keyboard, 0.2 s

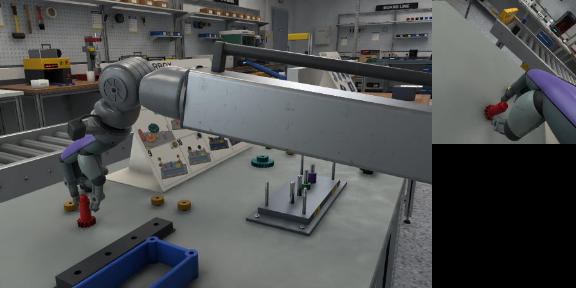R -228 243 566, 0 100 0, -85 0 53, 11, tips 15 27 122, 15 70 123, 6 36 87, -9 31 79, -18 32 70. Base. Camera 1137, -1 25 97, 100 2 0

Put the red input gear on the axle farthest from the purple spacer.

> f2 x5 thumb 0 2 0 index 0 -1 0
